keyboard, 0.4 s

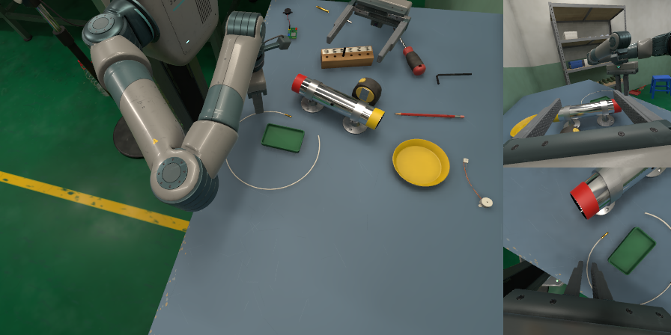R -68 701 524, 0 100 0, 17 0 -99, 20. L 192 587 599, -59 7 -81, -81 2 59, 128. Base. Camera 738, -11 90 42, 99 12 0

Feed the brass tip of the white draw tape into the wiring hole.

R> a1 f17 s1
